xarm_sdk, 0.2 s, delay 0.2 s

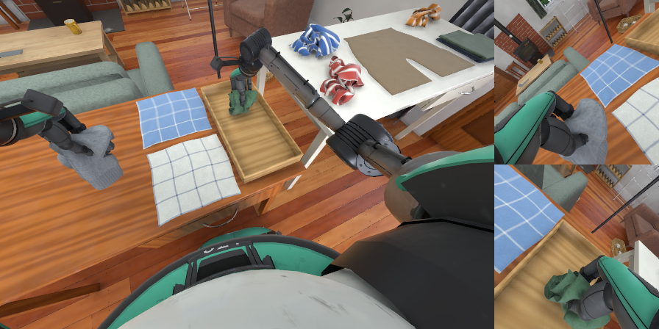R 606 -136 846, -19 -4 -98, 97 17 -19, 11, tips 16 31 125, 22 58 126, 5 56 125, -13 53 123, -28 52 110. L 423 271 952, 0 -1 -100, -100 -8 0, 10, tips 17 -30 125, 21 -55 126, 4 -54 126, -13 -49 122, -27 -49 109. Base. Head -15 55. Camera 121 -19 1276, 45 -15 -88, -26 -97 3
right.set_servo_cartesian([606.0, -136.2, 846.0, -169.0, 0.4, 99.9])
right.set_gripper_position(102)
right.move_thumb(15.7, 30.6, 124.8)
right.move_index(21.7, 57.6, 125.8)
right.move_middle(4.5, 56.5, 125.3)
right.move_ring(-13.3, 52.8, 122.6)
right.move_little(-27.9, 51.9, 109.7)
left.set_servo_cartesian([422.7, 271.0, 952.1, 179.8, -0.3, -85.6])
left.set_gripper_position(86)
left.move_thumb(16.9, -29.8, 125.2)
left.move_index(20.6, -54.8, 126.1)
left.move_middle(3.5, -54.1, 126.2)
left.move_ring(-13.2, -49.0, 122.0)
left.move_little(-27.4, -49.1, 109.4)
base.move(0.0, 0.0, 0.0)
head.move(-15.1, 55.1)

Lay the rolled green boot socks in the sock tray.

right.set_servo_cartesian([604.4, -136.7, 842.9, -166.2, -0.9, 99.4])
right.set_gripper_position(0)
right.move_thumb(16.8, 51.2, 117.9)
right.move_index(20.6, 46.1, 121.6)
right.move_middle(4.1, 51.0, 123.6)
right.move_ring(-12.3, 49.8, 121.6)
right.move_little(-27.7, 52.7, 109.6)
left.set_servo_cartesian([422.6, 271.1, 952.2, 179.8, -0.3, -85.6])
left.set_gripper_position(0)
left.move_thumb(16.4, -52.1, 118.1)
left.move_index(20.1, -42.8, 122.0)
left.move_middle(4.2, -47.2, 123.0)
left.move_ring(-12.8, -47.4, 121.2)
left.move_little(-27.3, -49.1, 109.4)
base.move(0.0, -0.2, 0.0)
